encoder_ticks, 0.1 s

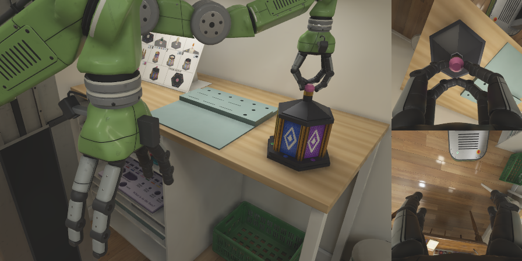R joints -11 -51 89 81 105 165 26, 362 -140 225, 0 0 -100, 0 100 0, 126, tips 18 -74 147, 18 74 147, -18 74 147, -18 -74 147. L joints 36 17 52 43 122 145 103, 498 503 219, 0 0 -100, -96 -29 0, 22, tips 18 18 146, 18 -20 146, -18 -4 140, -18 5 141. Torso joints 845. Base. Camera 586 -384 501, -40 79 -46, 89 45 1
1918,1469,3055,2965,3243,3922,2349,126,18,-74,147,18,74,147,-18,74,147,-18,-74,147,2461,2243,2634,2536,3437,3702,3216,22,18,18,146,18,-20,146,-18,-4,140,-18,5,141,845,0,0,2048

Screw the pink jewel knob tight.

1917,1475,3044,2970,3245,3919,2353,126,18,-74,147,18,74,147,-18,74,147,-18,-74,147,2453,2253,2664,2461,3486,3629,2947,8,18,-18,125,18,29,113,-18,26,119,-18,-26,119,848,0,0,2048
